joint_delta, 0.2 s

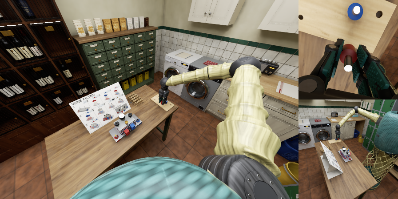R joints 107 57 45 99 95 58 106, 721 -423 93, 1 1 -100, -93 -36 -1, 28. Torso joints 820. Base. Camera 126 -33 811, 66 -27 -70, -38 -92 0

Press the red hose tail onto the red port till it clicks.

R543513496571489527545490 B500500500
